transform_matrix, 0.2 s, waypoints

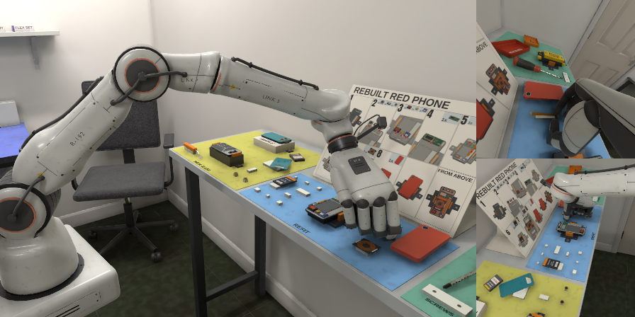R 603 -495 -1, 15 -14 -98, -59 -81 3, 3, tips 24 49 154, 26 84 156, 9 62 105, -14 57 93, -31 56 84. Camera -74 -772 433, 64 68 -35, 72 -69 -2
matrix: 0.796 -0.587 0.147 0.603 -0.571 -0.809 -0.138 -0.495 0.200 0.026 -0.979 -0.001; gripper: 0.003; thumb: 0.024 0.049 0.154; index: 0.026 0.084 0.156; middle: 0.009 0.062 0.105; ring: -0.014 0.057 0.093; little: -0.031 0.056 0.084

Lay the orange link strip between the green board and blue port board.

matrix: 0.796 -0.587 0.147 0.596 -0.571 -0.809 -0.138 -0.492 0.200 0.026 -0.979 -0.001; thumb: 0.024 0.048 0.154; index: 0.026 0.085 0.157; little: -0.030 0.056 0.084
